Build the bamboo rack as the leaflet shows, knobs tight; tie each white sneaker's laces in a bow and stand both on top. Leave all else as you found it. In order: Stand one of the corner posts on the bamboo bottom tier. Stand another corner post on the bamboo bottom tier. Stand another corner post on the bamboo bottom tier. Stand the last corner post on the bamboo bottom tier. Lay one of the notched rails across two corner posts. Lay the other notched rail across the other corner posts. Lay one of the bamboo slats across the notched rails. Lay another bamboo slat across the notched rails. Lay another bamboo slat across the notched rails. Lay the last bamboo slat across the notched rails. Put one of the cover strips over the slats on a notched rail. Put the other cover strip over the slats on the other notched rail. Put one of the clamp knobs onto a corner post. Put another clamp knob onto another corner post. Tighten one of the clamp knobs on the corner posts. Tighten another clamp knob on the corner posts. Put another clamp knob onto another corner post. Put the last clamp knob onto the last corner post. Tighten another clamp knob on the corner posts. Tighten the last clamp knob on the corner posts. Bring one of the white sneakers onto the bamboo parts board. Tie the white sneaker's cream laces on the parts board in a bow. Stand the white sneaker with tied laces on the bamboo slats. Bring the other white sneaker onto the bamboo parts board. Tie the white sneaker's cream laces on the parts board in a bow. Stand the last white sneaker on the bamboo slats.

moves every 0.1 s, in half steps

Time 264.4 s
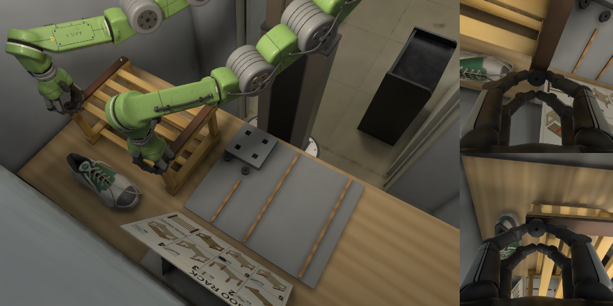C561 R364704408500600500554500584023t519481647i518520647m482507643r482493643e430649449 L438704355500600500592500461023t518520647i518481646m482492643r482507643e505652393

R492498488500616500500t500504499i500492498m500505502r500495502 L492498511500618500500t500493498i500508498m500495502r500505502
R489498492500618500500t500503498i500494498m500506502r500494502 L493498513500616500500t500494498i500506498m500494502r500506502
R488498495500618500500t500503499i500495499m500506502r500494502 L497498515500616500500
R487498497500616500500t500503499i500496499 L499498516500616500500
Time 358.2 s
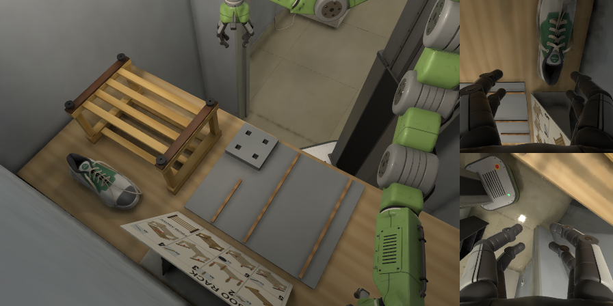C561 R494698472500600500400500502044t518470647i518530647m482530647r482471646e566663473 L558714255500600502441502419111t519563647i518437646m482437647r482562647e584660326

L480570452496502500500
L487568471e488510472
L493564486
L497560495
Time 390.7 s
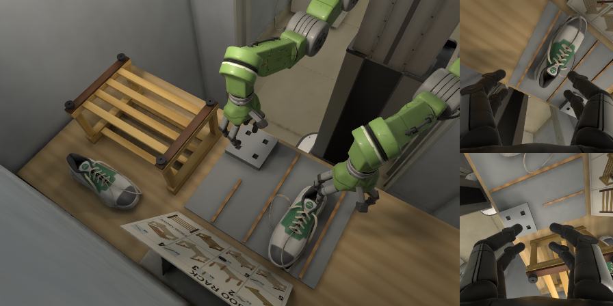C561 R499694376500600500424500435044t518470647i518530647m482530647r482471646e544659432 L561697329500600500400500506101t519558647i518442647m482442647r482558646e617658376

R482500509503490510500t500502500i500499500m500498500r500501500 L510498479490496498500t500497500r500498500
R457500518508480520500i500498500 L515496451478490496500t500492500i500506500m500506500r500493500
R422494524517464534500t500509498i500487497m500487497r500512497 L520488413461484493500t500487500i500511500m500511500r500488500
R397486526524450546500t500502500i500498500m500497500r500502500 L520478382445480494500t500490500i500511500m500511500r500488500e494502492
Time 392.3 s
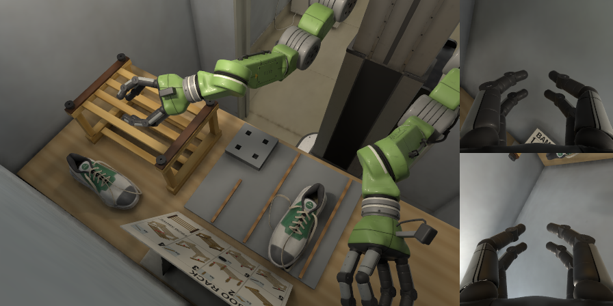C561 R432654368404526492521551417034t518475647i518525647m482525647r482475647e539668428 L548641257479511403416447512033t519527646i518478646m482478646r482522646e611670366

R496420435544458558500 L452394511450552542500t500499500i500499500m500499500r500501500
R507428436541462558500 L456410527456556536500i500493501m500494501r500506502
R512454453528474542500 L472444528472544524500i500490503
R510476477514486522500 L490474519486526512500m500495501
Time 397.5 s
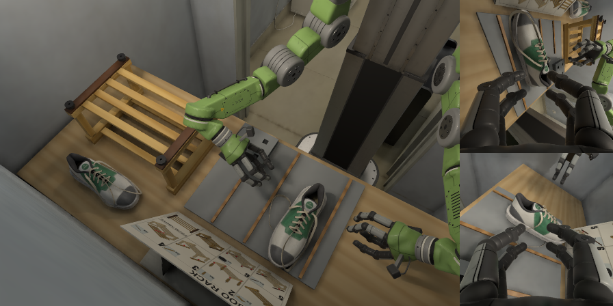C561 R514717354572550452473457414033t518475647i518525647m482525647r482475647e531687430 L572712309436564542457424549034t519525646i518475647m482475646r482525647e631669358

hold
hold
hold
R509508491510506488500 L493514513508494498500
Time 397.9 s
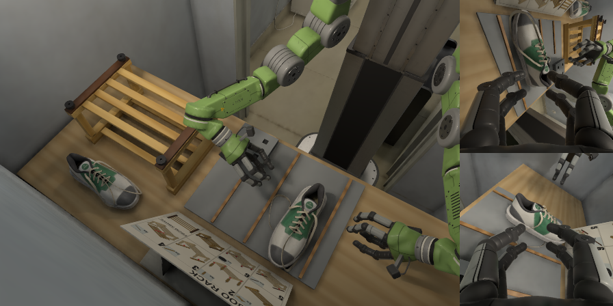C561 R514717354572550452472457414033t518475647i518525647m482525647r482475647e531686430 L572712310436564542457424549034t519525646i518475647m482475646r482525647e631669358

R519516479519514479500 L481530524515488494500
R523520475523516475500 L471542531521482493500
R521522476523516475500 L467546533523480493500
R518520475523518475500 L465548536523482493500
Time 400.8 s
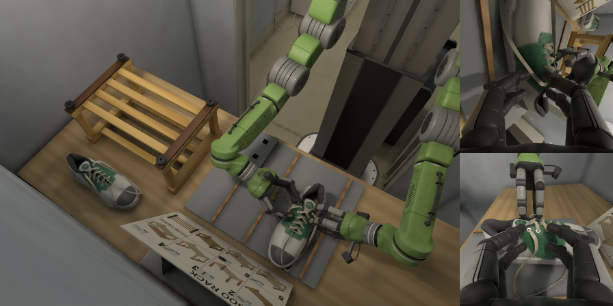C561 R534732334577538449444503417033t518475647i518525647m482525646r482475646e535691423 L553733325432559544444420521018t519517648i518483647m482475646r482525647e627679366

Rm500501500 Lt499488499i500509498
R504500500 Lt499486497i500508498
Lt500485494i500507498
Lt501492496
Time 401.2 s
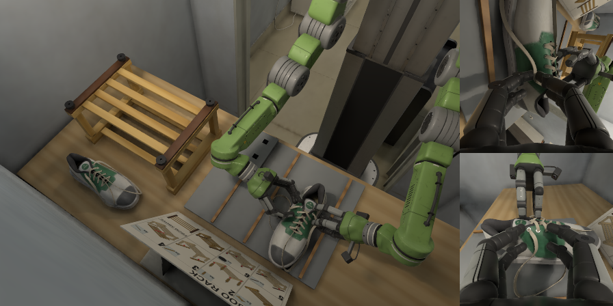C561 R534732334577537449444503417033t518475647i518525647m482525646r482475646e535691423 L553734325433559545444420521000t517502646i518490645m482475646r482526646e627679366

Lt501499498i500505499
Rr500499501 L501502502t501502499
hold
Rm500499500
Rm500492502r500499500
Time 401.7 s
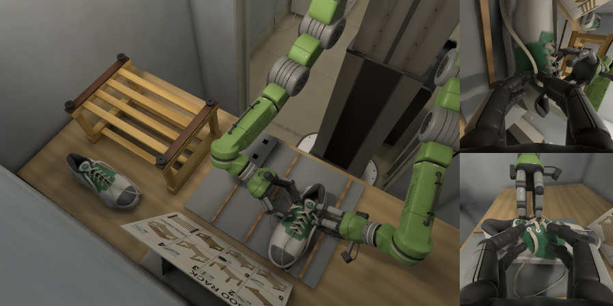C561 R534732334577537449444503417033t518475647i518525647m482525646r482475647e535691423 L552734326433559545444420521000t519505645i518493645m482475646r482526647e626679366

Rm500490500r500509501
Rm500489500r500510500
Rm500488498
Rm500488498 Lt500499500
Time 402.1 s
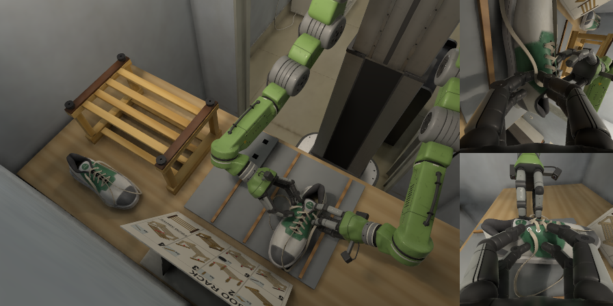C561 R534732334577538449444503417033t518475647i518525647m482514647r482483647e535691423 L552734326433559545444420521000t519505645i518493645m482475646r482526647e626679366

Rm500487497r500504500
Rm500492498r500504500
Rm500497499
hold
hold
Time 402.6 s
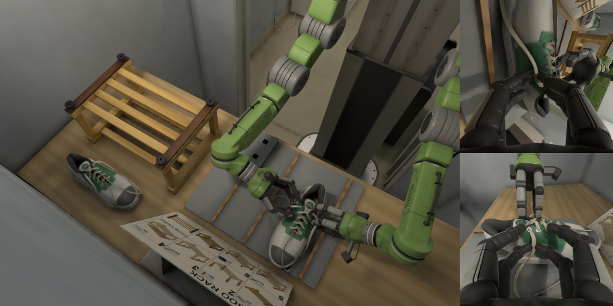C561 R534732334577538449444503417033t518475647i518525647m482504645r482486646e535691423 L553734326433559545444420521000t519505645i518493645m482475646r482526647e626679366

Rm500510501r500511499
hold
Rm500511501
Rm500512501r500505499
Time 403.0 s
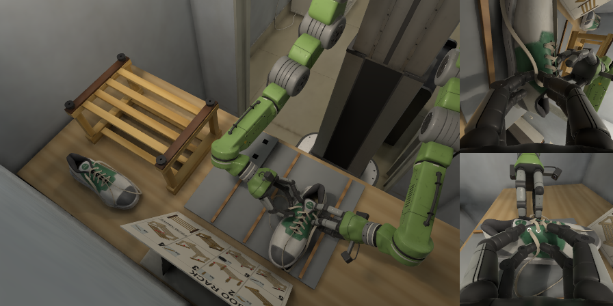C561 R534732334577537449444503417033t518475647i518525647m482514646r482495646e535691423 L553734325433559545444420521000t519505645i518493645m482475646r482527647e626679366

Rm500511501r500504499
Rm500513501
Rm500514502
Rm500516502
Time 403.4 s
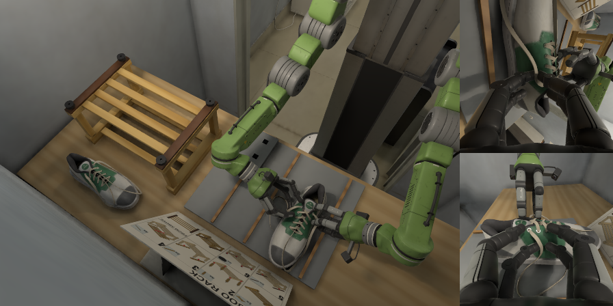C561 R534732334577537448444503417033t518475647i518525647m482525646r482499645e535691423 L553734326433559545444420521000t519505645i518493645m482475646r482527647e626679366

Rm500514502
Rm500508502
Rm500498501
Rm500493501
R502500499
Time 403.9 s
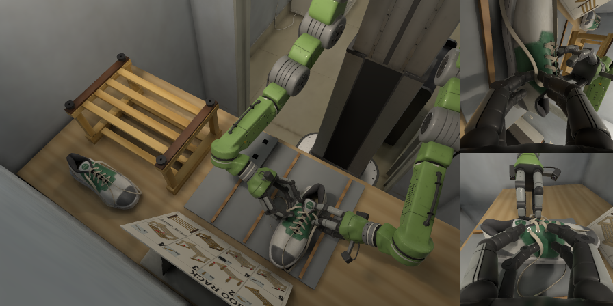C561 R534732334577537448443502418033t518475647i518525647m482533648r482499645e535691424 L553734326433559545444420521000t519505645i518493645m482475646r482527647e626679366

R499500494
R494500488502502499500m500496500
R488500486502508499500
R486500487500516500500
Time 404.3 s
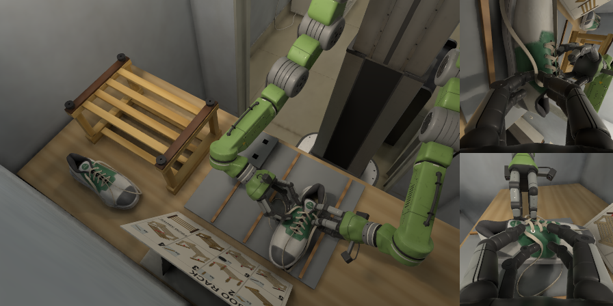C561 R532732332576537447441503419034t518475647i518525647m482527648r482499645e534691422 L553734325433559545444420521000t519505645i518493645m482475646r482527647e626679366

R485498488500522500500m500499500
R484498490500524500500
R491498496498516501500
R497500499
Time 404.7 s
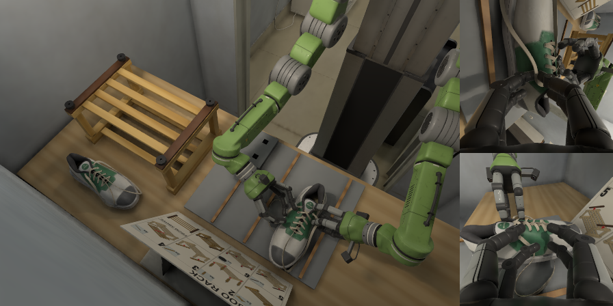C561 R529732329567538436430503428034t518475647i518525647m482527648r482499645e537693426 L553734326433559545444420521000t519505645i518493645m482475646r482527647e626679366

R500498500
hold
R499498503
R490498516502500499500
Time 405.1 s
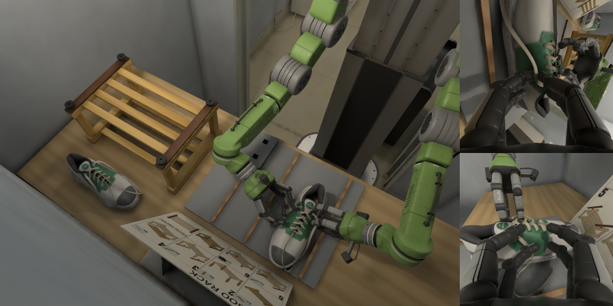C561 R529732329567537436430503429034t518475647i518525647m482527648r482499645e537693426 L553734325433559545444420521000t519505645i518493645m482475646r482527647e626679366

R482496530505498502500
R483500540514498502500
R489508544522496504500
R493510544525494505500
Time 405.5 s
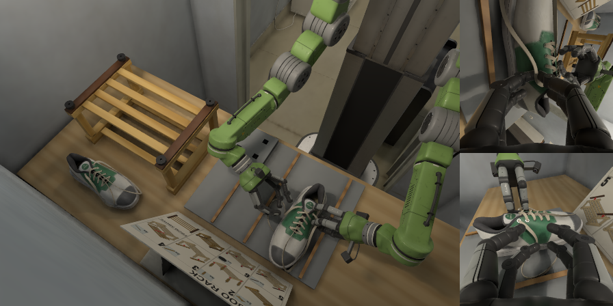C561 R526732337567544441431509428034t518475647i518525647m482527648r482499645e537691428 L553734326433559545444420521000t519505645i518493645m482475646r482527647e626679366

R494512546525492505500
R495512543525494505500
R497510538525494505500
R499506523
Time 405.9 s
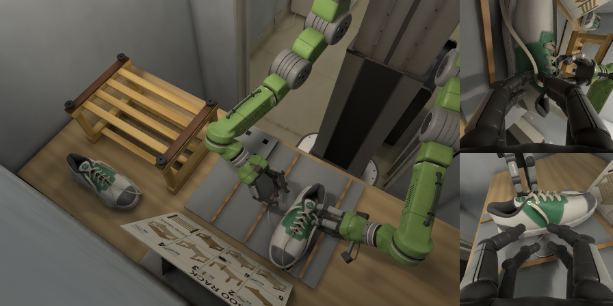C561 R525735346568556453433520428034t518475647i518525647m482527648r482499645e537689429 L553734326433559545444420521000t519505645i518493645m482475646r482527647e626679366

hold
hold
R501498502
Rm500500499r500492501
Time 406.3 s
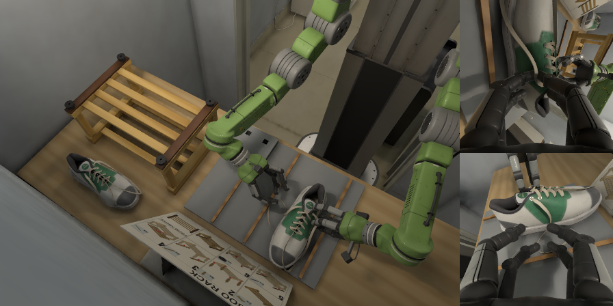C561 R524736347568557454434521428034t518475647i518525647m482527648r482499645e536689429 L553734325433559545444420521000t519505645i518493645m482475646r482527647e626679366

Rm500498499r500492500
Rm500498499r500492500
Rr500490501
Rm500499499r500489501
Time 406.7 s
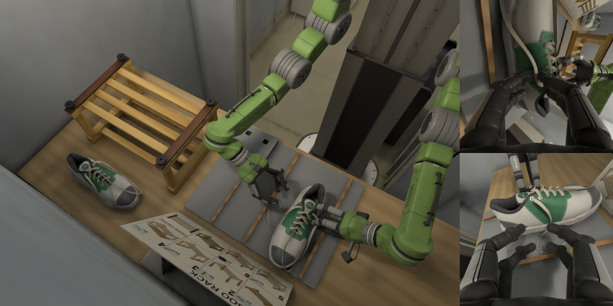C561 R524736347568557454434521428034t518475647i518525647m482525647r482490645e536689429 L553734326433559545444420521000t519505645i518493645m482475646r482527647e626679366

Rr500488501
Rr500490501
Rr500493501
hold
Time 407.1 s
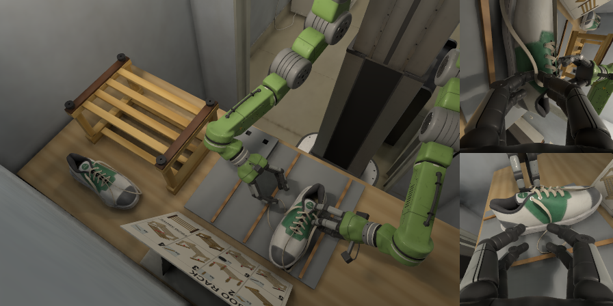C561 R524736347568557454434521428034t518475647i518525647m482524646r482477647e536689429 L553734326433559545444420521000t519505645i518493645m482475646r482527647e626679366

Rr500498500
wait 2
Rt500497501i500503501m500503501r500497501
Rt500485503i500514503m500514503r500486503
Rt500471504i500531504m500532504r500468504
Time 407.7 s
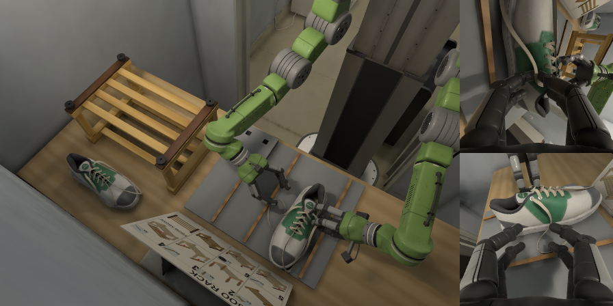C561 R524736347568557454434521428042t518470648i518529648m482528648r482472648e536689429 L553734326433559545444420521000t519505645i518493645m482475646r482527647e626679366

Rt500458499i500541500m500541500r500459500
Rt500466496i500535496m500536496r500465496
Rm500521496
Rr500491497
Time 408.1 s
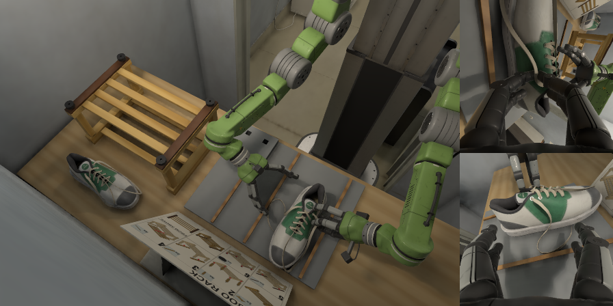C561 R524736347568557454434521428126t518427647i518572647m482573647r482428647e536689429 L553734326433559545444420521000t519505645i518493645m482475646r482527647e626679366

hold
hold
R503496494497498499500t500503500i500498500m500498500r500502500
R505494488495496498500t500514500i500492500m500493500r500508500
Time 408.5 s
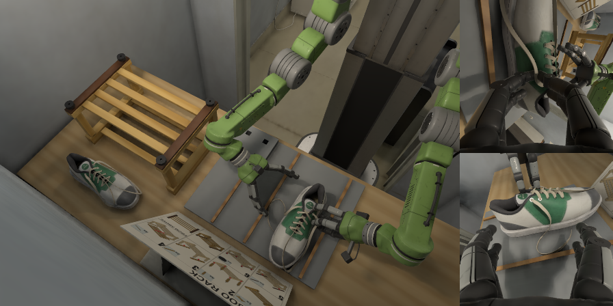C561 R525735346569556454435520427126t518428647i518572647m482572647r482428647e536689429 L553734326433559545444420521000t519505645i518493645m482475646r482527647e626679366

R506494486492496497500i500488500m500489500r500512500
R507494487490496498500t500510500i500488500m500489500r500512500
R507494487490496498500t500506500i500489500m500490499r500511500
R507494487490498498500i500489500m500490499r500512500
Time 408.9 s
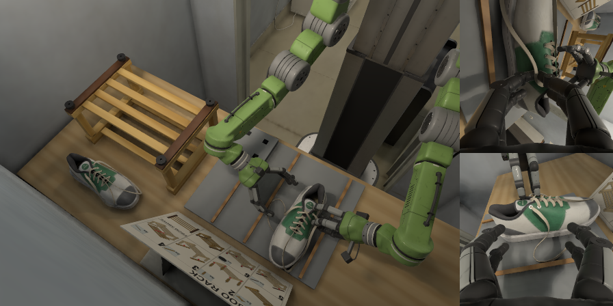C561 R526734343571552453437516424098t518443647i518557647m482558647r482443647e535689427 L553734326433559545444420521000t519505645i518493645m482475646r482527647e626679366

R506494486490498498500t500504500i500488500m500489500r500512500
R506492486490496498500t500505500i500488499m500488500r500512499
R507494487490496498500t500507500i500488494m500488496r500512493
R507494487490496498500t500508500i500488489m500488492r500512488
